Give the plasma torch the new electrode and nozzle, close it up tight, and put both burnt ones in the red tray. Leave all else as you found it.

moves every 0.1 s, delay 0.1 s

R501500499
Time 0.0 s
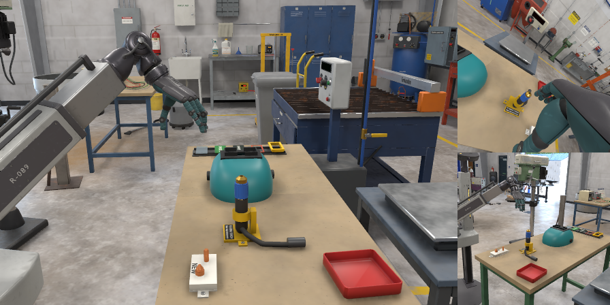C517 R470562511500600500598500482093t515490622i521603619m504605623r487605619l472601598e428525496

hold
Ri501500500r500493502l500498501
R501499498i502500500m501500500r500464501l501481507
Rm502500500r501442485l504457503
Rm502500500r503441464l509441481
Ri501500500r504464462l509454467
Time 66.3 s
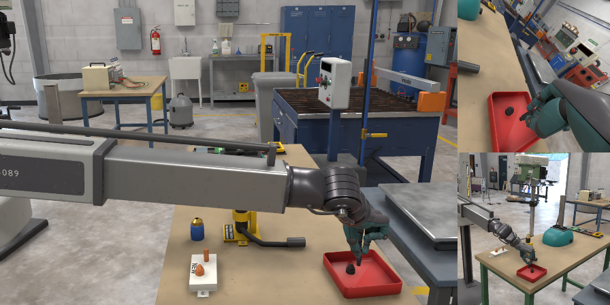C517 R570616443513599507564486576004t515538621i524559622m506554623r492530569l483531561e524566416

hold
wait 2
R499499500
hold
hold
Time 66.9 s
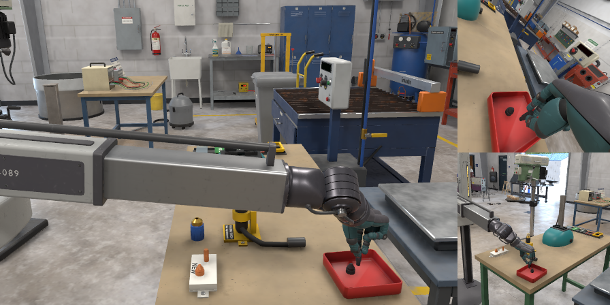C517 R570615443513599507564486576004t515538621i524559622m506554623r492530569l483531561e523566417

hold
R501509499500500501500
R501518499500500502500
R501522499
R500520499
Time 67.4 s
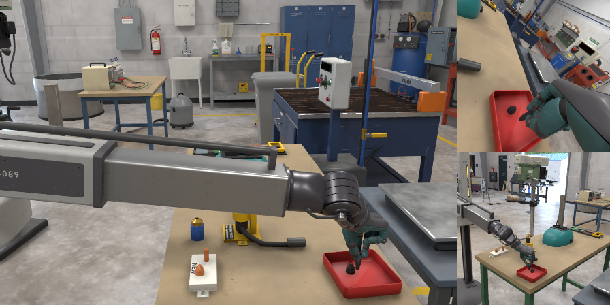C517 R570619443512599507564487576004t515538621i524559622m506554623r492530569l483531561e524569417

R500513499
R500506499
hold
hold
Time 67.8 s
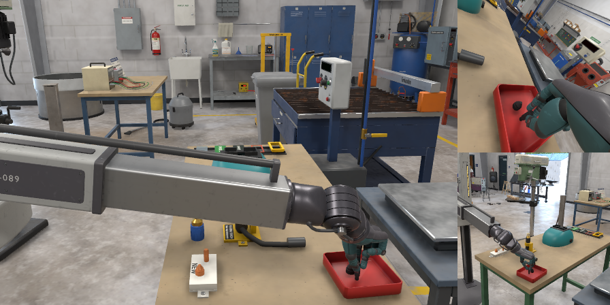C517 R570625444511599507564487576004t515538621i524559622m506554623r492530569l483531561e525574417

hold
Rt500502500i500499500m500499500
Rt500501500i500499500m500499500r500500501
R500500499500499501500t500499500i500501500m500501500r500500501
Rr500500499
Rt500499500i500501500m500502500r500500499
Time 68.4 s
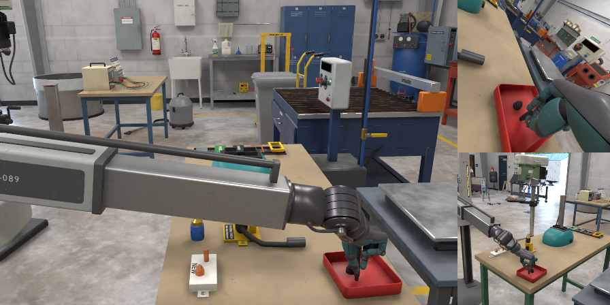C517 R570625443511599507564488576006t515537622i524560622m506554623r492530570l483531562e525574417

R500498499501499500500t500499500i500502500m500502500
R500491499t500495500i500505500m500506500
R499484499t500491500i500510500m500512500r499501503l500500504
R492478500500498499500t500490500i500510500m500512500r499500505l500500505
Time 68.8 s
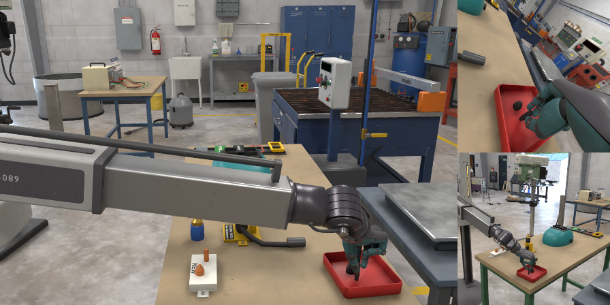C517 R570624443510599508563487577010t515535622i524563623m506558623r492530570l483531562e525573416

R483476502500495499500i500506500r499500505l500500505
R468480505500491500500m500504500r500501503l500500504
R455486507500487500500i500499500r500501503
R447492509500487500500i500498500l500501502
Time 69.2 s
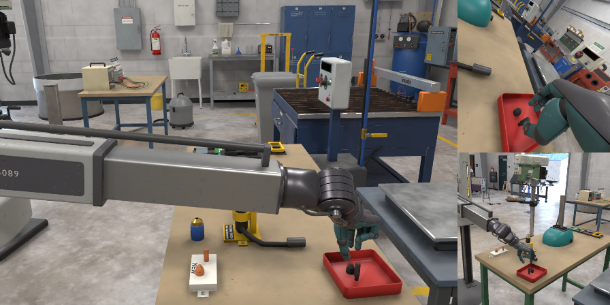C517 R563615445511599508558487581030t515526622i524572623m507569623r491530576l482531567e520566416

R444496509500488500500l500501502
R444499510501488501500l500501502
R444499510501488501500l500501502
R444499509500488501500
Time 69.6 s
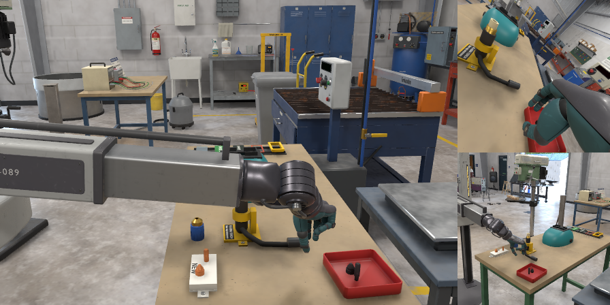C517 R537613449510599510540486591030t515525622i524570623m507570623r492531578l482532570e498564418

R443499509500489500500
R444499509501489500500
R444499510501488501500
R444499510500488501500
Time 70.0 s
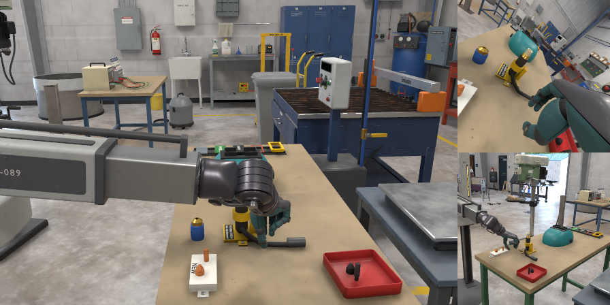C517 R517612453509599512527486595030t515525622i524570623m507570623r492531578l482532570e483563419

R444501510500488501500
R449506509500488501500
R458513507500488501500
R472518504501490501500
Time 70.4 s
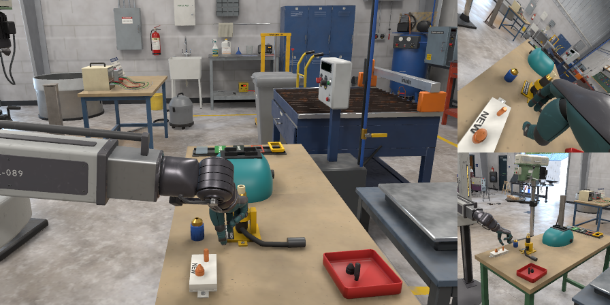C517 R492613458507599513509487599030t515525622i524570623m507570623r492531578l482532570e464564422

R486518502501493501500
R495512500
R499506499500499500500
hold
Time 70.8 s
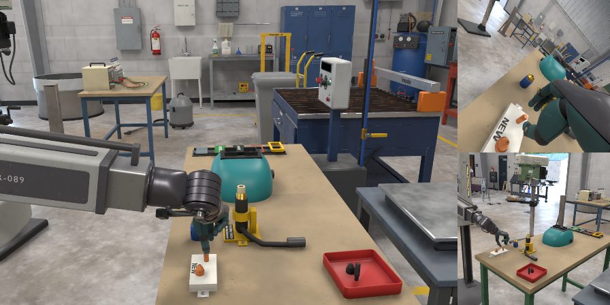C517 R486619459505599514501486599030t515525622i524570623m507570623r492531578l482532570e462568423

R501501499
hold
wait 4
R501501498
hold
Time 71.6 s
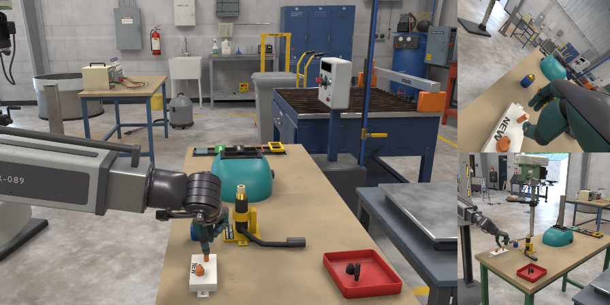C517 R486620459505599514501486599030t515525622i524570623m507570623r492531578l482532570e462569423

hold
hold
R499504498t500503500i500498500m500496500
R498508497t500505500i500496500m500495500
R499510497i500496500m500495500
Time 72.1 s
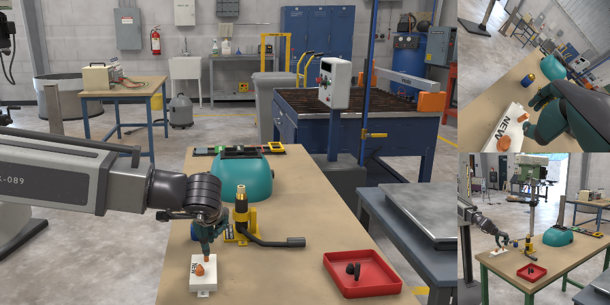C517 R486621458505599514500486599029t515526622i524570623m507569623r492531578l482532570e462570422

R500509498t500504500i500496500m500496500
R501506499t500501500i500499500m500499500
Rt501505499i500498500m500497499r500500497l501500499
Rt500501500i500499500m500499500r500500499l500500501
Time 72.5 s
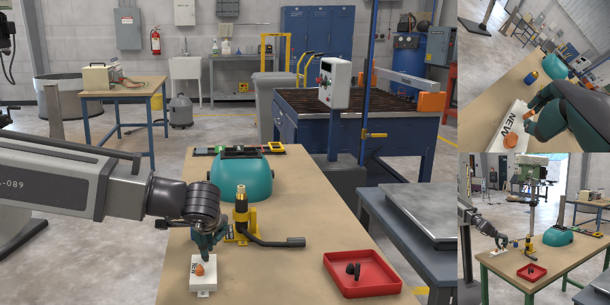C517 R485624458505599514501486599019t515531622i524565623m507564623r492531578l482532570e462573422

Rt500501500m500499500l500500501
Ri500499500r500500501
Rt500503500i500496499m500496500
Rt500504500m500495500
Rt500504500m500495500
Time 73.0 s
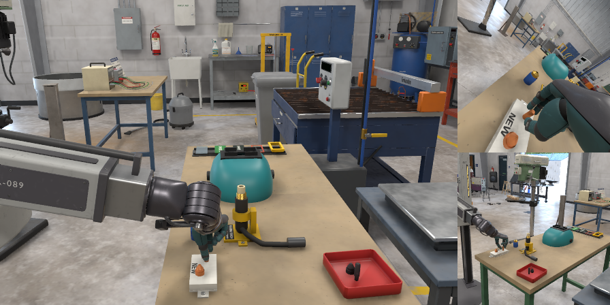C517 R485624458505599514501486599013t515534622i524562622m507561623r492531578l482532570e462573422

Rt500503500m500495500
Rt500503500m500495500
Rt500499500i500501501m499500500
Rm500501500
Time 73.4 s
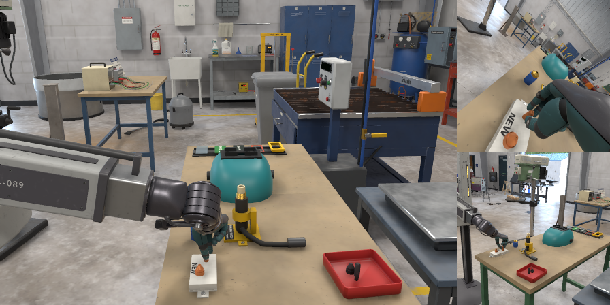C517 R485624458505599514501486599007t516537622i524560622m507556623r492531579l482532570e462573422

Ri500499500
Ri500497499
Ri500497499
Ri500499500
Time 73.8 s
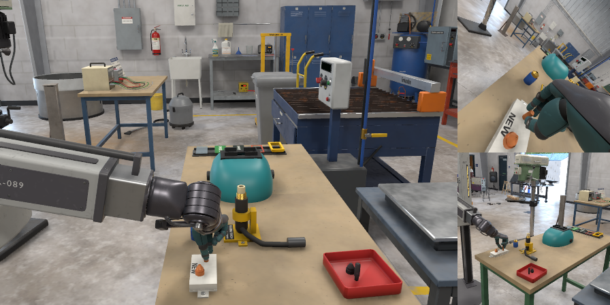C517 R485624458505599514501486599008t515535622i524559622m507557623r492531579l482532570e462573422

Ri500501500
hold
Ri500499500
Ri500500501
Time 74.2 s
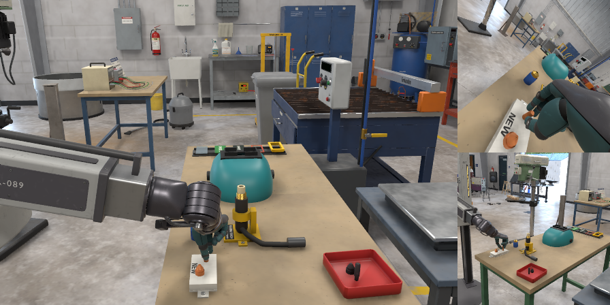C517 R485624458505599514501486599008t515535622i524560622m507557623r492531579l482532570e462573422

hold
Ri500498499
Ri500495499
Ri500498499
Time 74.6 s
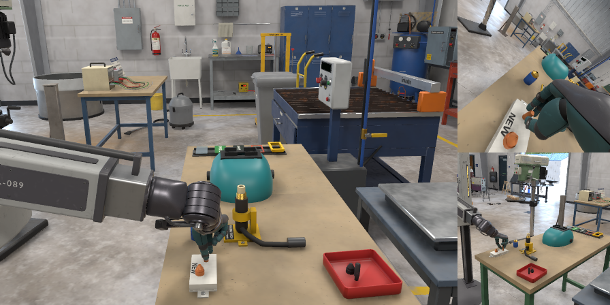C517 R485624458505599514501486599008t515535622i524558622m507557623r492531579l482532570e462573422

Rt500503499i499504501m500497499r500500499
Rt500505499i499504501r500499496l501500497
Rt500506499i499501500m499496499l501499497
Rt500504499r500499496l501499496
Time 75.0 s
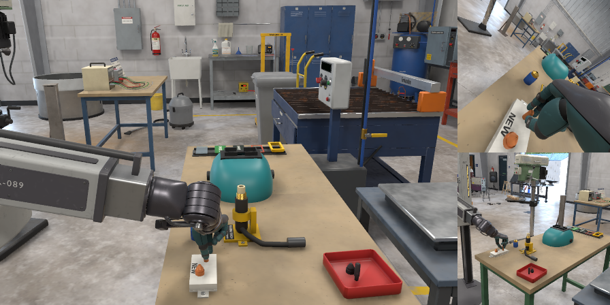C517 R485624458505599514501486599006t516538621i523561623m507555623r492531577l482532569e462573422

Rr500499496l501500497
R500499499r500499496l501500497
hold
R501498499t500503499i500498500r500500497
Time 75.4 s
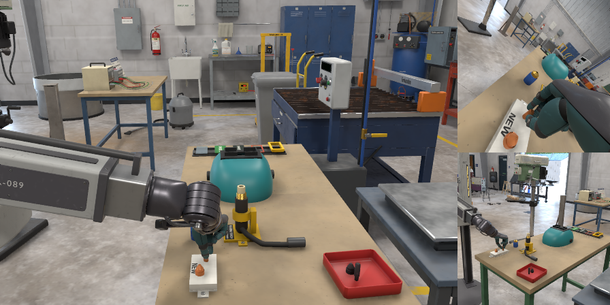C517 R485624458505599514501486599004t516539621i523561622m506553622r492530572l483531564e462573422

R501496499
R500489499
R500480499i500497499l501500500
R502469501
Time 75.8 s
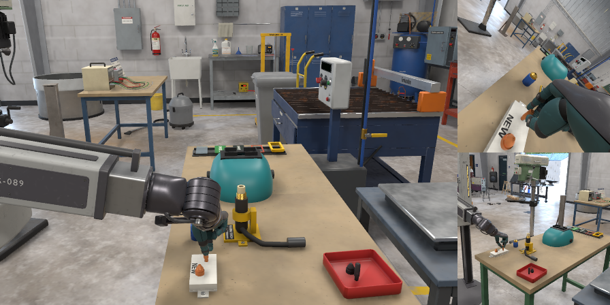C517 R485621458505599514501486599004t515539621i524561623m506553622r492530571l483531564e462571422

R504462505
R507460512t500504499r500500498
R511462518m500499500r500500497l501500499
R516466527t501505498i499497499m500498499
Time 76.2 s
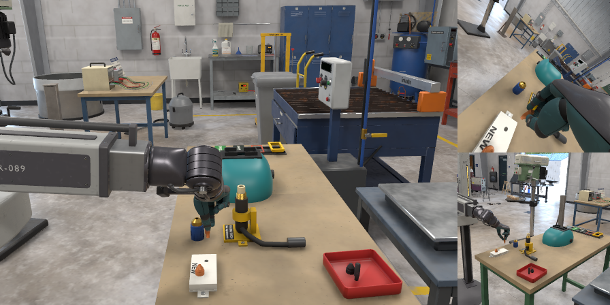C517 R487606462505599514501486599003t515539621i524561622m506553622r492530571l483531563e463559424

R520471534r499500496l501500498
R523476539
R524479540i499496500
R524481541m501500500r500500498
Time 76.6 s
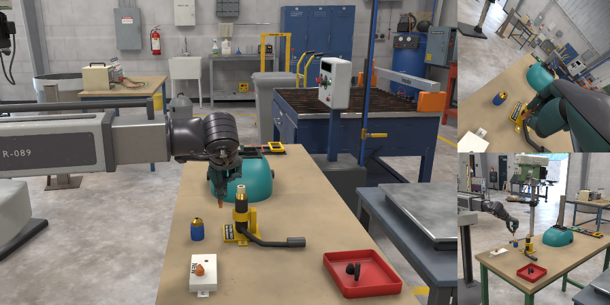C517 R495594477505599513500486599002t515540621i524561622m506552622r492530568l483531560e471549436

R523481541i499495499
R522485538
R519489534
R514496524
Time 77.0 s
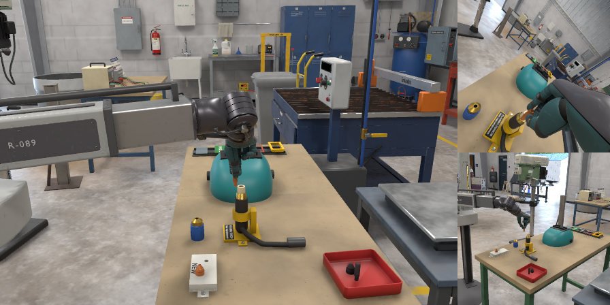C517 R505587495505599514500486599002t516540621i523561622m507552622r492529567l483531560e483542454

R509503514
R504505505t500503499i499496499
R501503500t500502500m500501501r499500500l501500502
R500501498
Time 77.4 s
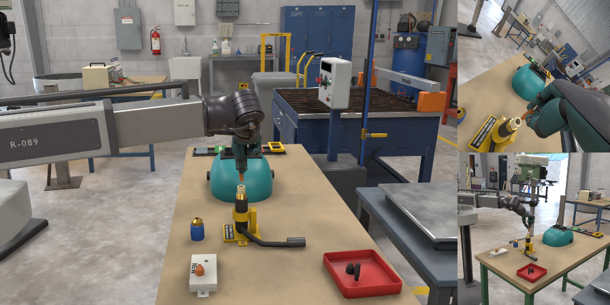C517 R507588499505599514500486599003t515539621i523561622m507552622r492529568l483531560e485543457

Rt500503499i500497499r500500501
Rl501501502
hold
hold
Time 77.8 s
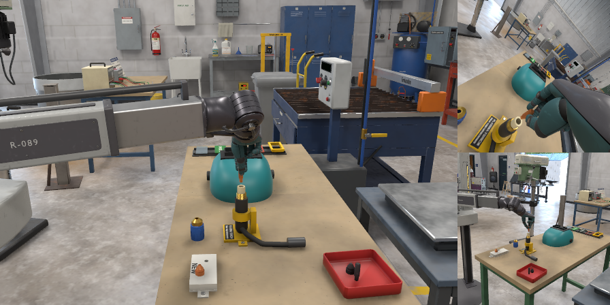C517 R507588499505599514500486599003t515539621i524561622m506553623r492529569l483531562e485543457

R501502497503500502500
R502504494505500504500
R503505493506500505500
R502505493506500505500
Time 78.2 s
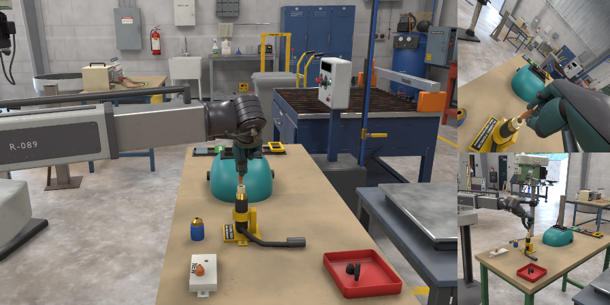C517 R508589498502598518501482598003t515539621i524561622m506553623r492529570l483531562e486545455

R501505495504500503500
R501505498
R501505500
R500505500
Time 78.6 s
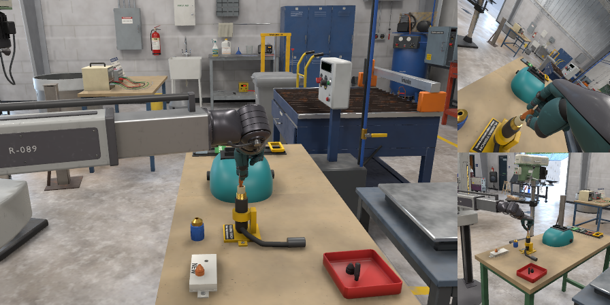C517 R508592497498597523502477597003t515539621i524561622m506553623r492529570l483531562e488549452

R500505500
R500504500
R501504500
R501503500
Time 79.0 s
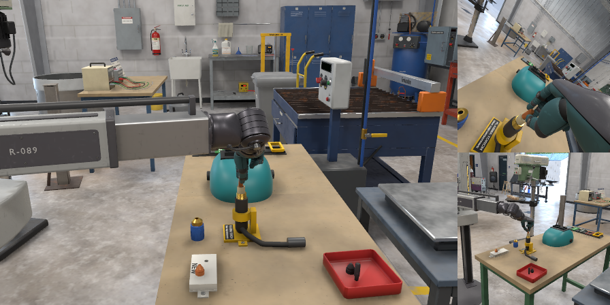C517 R508594498498597523502477597003t515539621i524561622m506553623r492529570l483531562e488550453

R501503499
R501502498
R501502497
Rt501503499r499500500
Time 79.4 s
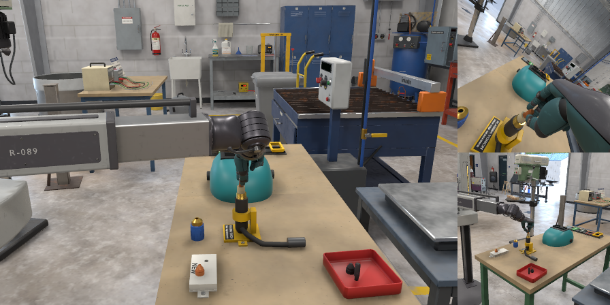C517 R508595498498597523502477597003t515539621i524561622m506553623r492529570l483531562e488552452

R500501498
R500502498
R500502499498500500500
R501501500496500500500
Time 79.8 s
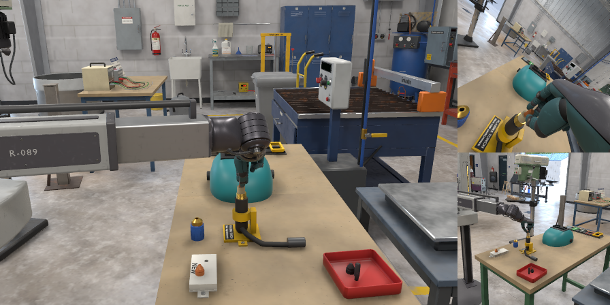C517 R508596497498597523502477597003t516539621i524561622m506553623r492530570l483531562e488552452

R501500501495500500500
R501501502493500500500
R500501503492500500500
R500501503493500500500
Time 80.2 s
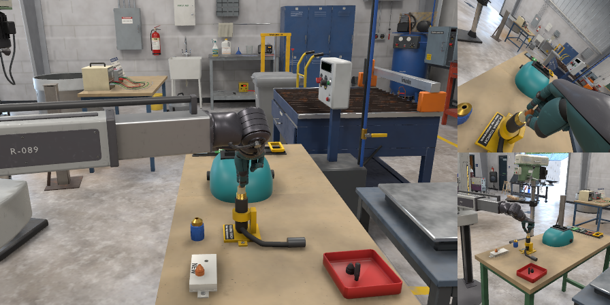C517 R508597498499599512502488599003t516539621i524561622m506553623r492530570l483531562e488550457

R500500501496500500500
hold
hold
R500501499t501502499i499498500r500500499
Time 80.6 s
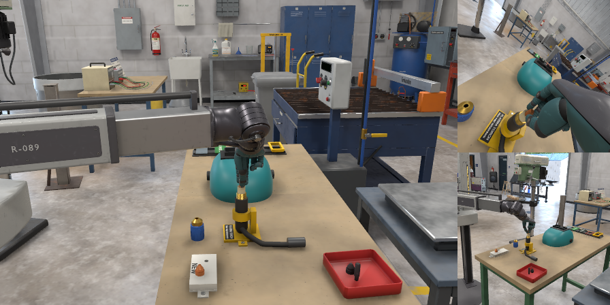C517 R508597499499600509502491600003t516539621i524561622m506553623r492530570l483531562e488549459

R500502499500499500500t500501500i500499500l500500501
R501502499t500499500i500500499r499500500l499500500
R501501499500499501500i500500499m500501500r499500500l501500500
Rt500499500i500501500m500502500r501500500l501500500
